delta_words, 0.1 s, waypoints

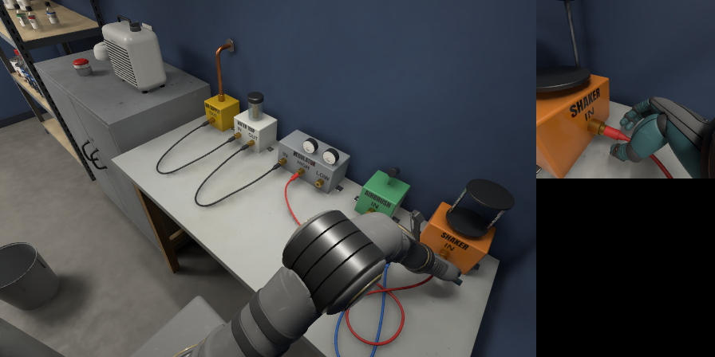R 431 604 341, 43 77 48, 74 0 -67, 30, tips 9 18 104, 18 61 105, 4 61 105. Base. Camera 651, 2 69 72, 100 -3 0

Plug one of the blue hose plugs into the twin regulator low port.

R left 15 up 45 near 8 tipaway 1 ccw 1 open 1t500500500i499499499m500500500 B500499500
